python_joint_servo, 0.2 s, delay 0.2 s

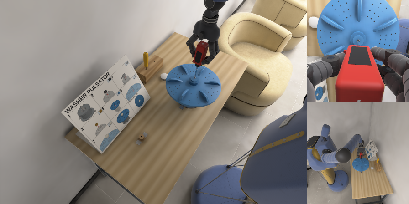R joints 141 38 -118 127 -71 34 -5, 574 -170 321, 0 1 -100, -100 -1 0, 35, tips 0 -28 176, 15 29 177, -15 29 178. Torso joints 604. Base. Camera 334 503 940, 34 -45 -82, -80 -60 0
arm.servo_j([2.454, 0.669, -2.051, 2.221, -1.240, 0.597, -0.092])
arm.gripper.move(0.035)
arm.move_thumb(0.000, -0.028, 0.176)
arm.move_index(0.015, 0.029, 0.177)
arm.move_middle(-0.015, 0.029, 0.178)
torso.move(0.604)
base.move(0.000, 0.000, 0.000)

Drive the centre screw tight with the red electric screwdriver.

arm.servo_j([2.448, 0.672, -2.053, 2.225, -1.237, 0.589, -0.081])
arm.gripper.move(0.021)
arm.move_thumb(0.000, 0.000, 0.164)
arm.move_index(0.015, 0.006, 0.170)
arm.move_middle(-0.015, 0.005, 0.170)
